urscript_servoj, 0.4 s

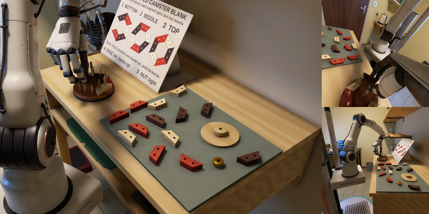R joints -31 22 92 -51 133 146, 439 178 92, 6 -17 -98, -94 -35 0, 21, tips 21 45 176, 33 87 178, 8 88 177, -14 61 79, -31 60 72. Torso joints 428. Base. Camera -276 -559 661, 70 42 -57, 52 -85 2
servoj([-0.5386, 0.3807, 1.6003, -0.8855, 2.3141, 2.5397])
rq_move(215)
set_thumb([0.021, 0.045, 0.176])
set_index([0.033, 0.087, 0.178])
set_middle([0.008, 0.088, 0.177])
set_ring([-0.014, 0.061, 0.079])
set_little([-0.031, 0.060, 0.072])
set_torso([0.428])
set_base([0.000, 0.000, 0.0000])

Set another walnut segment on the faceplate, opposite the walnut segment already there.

servoj([-0.5391, 0.3876, 1.6157, -0.8580, 2.2749, 2.5666])
rq_move(242)
set_thumb([0.022, 0.056, 0.173])
set_index([0.032, 0.081, 0.176])
set_middle([0.009, 0.082, 0.175])
set_ring([-0.014, 0.062, 0.079])
set_little([-0.031, 0.059, 0.072])
